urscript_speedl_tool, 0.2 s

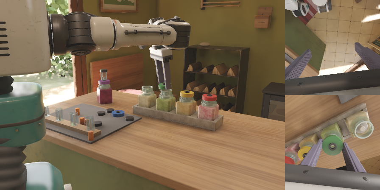R 99 286 1204, 15 99 6, -37 0 93, 57. L -668 150 840, 0 100 0, -94 0 -34, 128. Base. Camera 439, 0 27 96, 100 0 0

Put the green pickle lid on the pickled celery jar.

speedl(in_tool([0.006, 0.001, 0.037, 0.01, -0.06, 0.00]), a=5) # right
rq_move(154) # right
speedl(in_tool([0.000, 0.000, 0.000, 0.00, 0.00, 0.00]), a=5) # left
rq_move(0) # left
set_base([0.000, 0.000, 0.00])
